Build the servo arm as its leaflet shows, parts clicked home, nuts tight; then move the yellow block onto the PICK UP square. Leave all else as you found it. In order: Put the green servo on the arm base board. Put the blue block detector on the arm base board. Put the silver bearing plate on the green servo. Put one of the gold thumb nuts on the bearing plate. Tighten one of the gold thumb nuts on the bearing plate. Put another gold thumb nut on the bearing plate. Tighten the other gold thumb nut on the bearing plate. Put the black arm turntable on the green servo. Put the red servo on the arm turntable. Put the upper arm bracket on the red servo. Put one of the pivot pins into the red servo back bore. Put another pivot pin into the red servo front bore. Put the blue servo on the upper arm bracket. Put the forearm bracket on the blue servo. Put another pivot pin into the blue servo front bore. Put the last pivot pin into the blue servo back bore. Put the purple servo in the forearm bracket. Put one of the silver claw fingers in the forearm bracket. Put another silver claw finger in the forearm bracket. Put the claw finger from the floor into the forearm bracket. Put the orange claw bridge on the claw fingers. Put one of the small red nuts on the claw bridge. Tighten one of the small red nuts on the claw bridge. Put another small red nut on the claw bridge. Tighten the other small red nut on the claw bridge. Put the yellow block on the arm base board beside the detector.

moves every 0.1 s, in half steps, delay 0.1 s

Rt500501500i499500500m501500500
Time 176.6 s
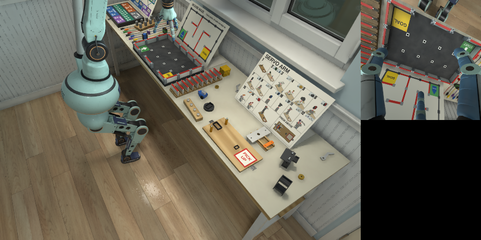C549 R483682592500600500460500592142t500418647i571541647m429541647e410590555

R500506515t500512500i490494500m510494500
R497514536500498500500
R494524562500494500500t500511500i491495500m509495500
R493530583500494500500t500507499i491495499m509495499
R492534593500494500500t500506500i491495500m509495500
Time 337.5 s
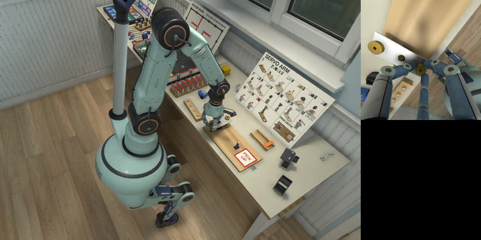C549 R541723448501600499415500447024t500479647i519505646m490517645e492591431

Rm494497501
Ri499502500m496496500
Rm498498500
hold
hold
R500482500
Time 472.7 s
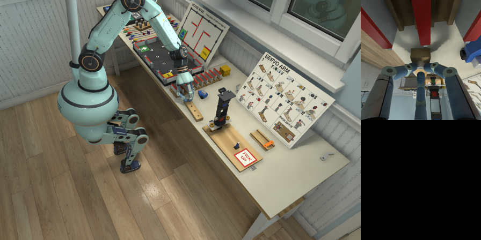C549 R514730499524581447596470498012t500483646i512508645m491505644e448608532

Rt500505498
Ri497494498
hold
hold
hold
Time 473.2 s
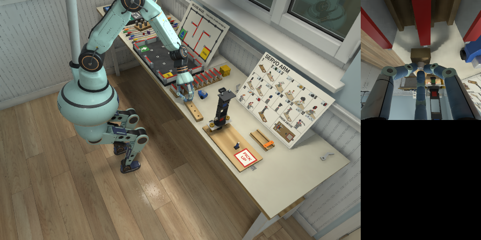C549 R514730499524581447596470498009t500483645i510509645m494504642e448608532

Rt500503499i498496499
Rt500500499i499500500
Rt500498500i502501500m498501500
Rt500497500i503502499m497502500
hold
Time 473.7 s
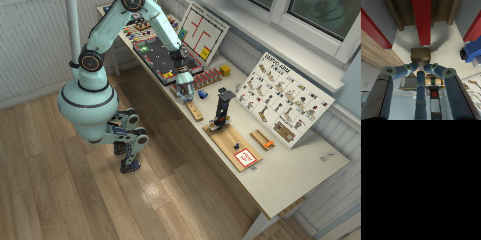C549 R514730499524581447596470498011t500482645i511510646m494504642e448608532

Rt500498500i502501500
Rt500500501i504501501m495503502
Rt500500501i504500501m493504503
Rt500499501i504500501m493504504
Rm494503503
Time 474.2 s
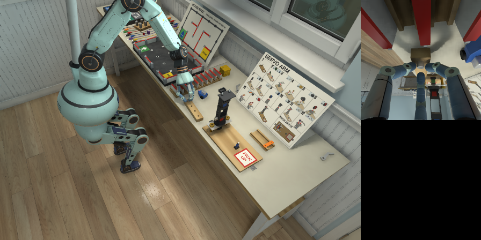C549 R514730499524581447596470498019t500480646i515511646m488507644e448608532

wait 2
R500502500m499501500
hold
Rt500505500i497497500m504498500
hold
Rt500505500i496497500
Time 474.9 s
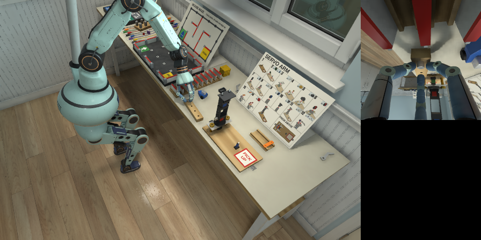C549 R514730499524581447596470498024t500480646i517511646m483510646e448608532

Rt500505500i496498500m504497500
Rt500501499i499499499m501499499
Rt500504498i495496497m505497497
Rt500506497i492494495m507496496
Rt500506497
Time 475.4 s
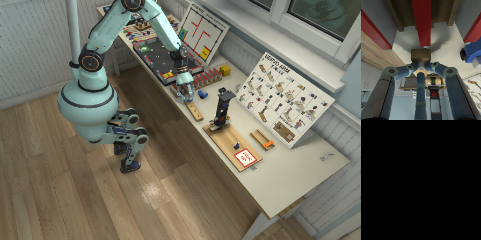C549 R514731499524581447596470498016t500484647i515509647m487507646e448609532

Rt500506497
hold
Ri495493497
Rt500505498
hold
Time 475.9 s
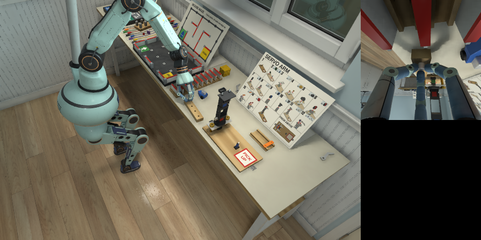C549 R514731499524581447596470498009t500486646i513510646m494503643e448609532

hold
R500484500
R500468500
R501462496503502497500i495492497
R501466489507504494500
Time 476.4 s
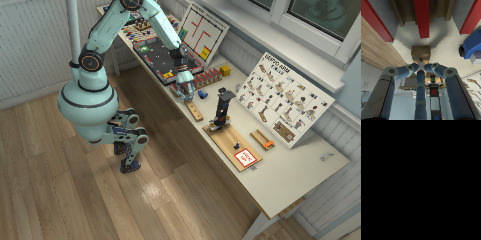C549 R514727499524581447595470498009t500485646i513509646m494503643e446607532

R506470476513508486500
R510474462521514478500
R514476451528518472500
R514474446531520469500
R511478456527516476500i496491496
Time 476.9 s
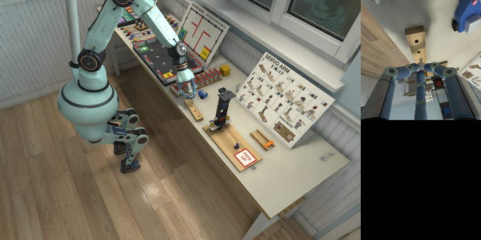C549 R516720493531584456590459486009t500485646i513509646m494503643e439601527

R510482466520512482500
R506490484511506489500
hold
R500498500500500500500
hold
